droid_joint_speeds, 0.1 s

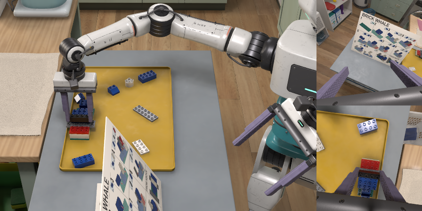R joints -41 103 29 55 -75 85 -56, 371 -698 76, 0 0 -100, 47 -88 0, 62. L joints 108 21 -75 86 96 -73 43, 541 -53 323, 38 -53 -76, -51 -81 30, 128. Torso joints 342. Base. Camera 1401 172 1185, -68 -38 -62, -49 87 1

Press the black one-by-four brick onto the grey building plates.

[0.00, -0.07, -0.04, 0.08, -0.03, -0.07, 0.03, 0.59, 0.00, 0.00, 0.00, 0.01, 0.00, 0.00, 0.00, 0.00, 0.000, 0.000, 0.000, 0.00]
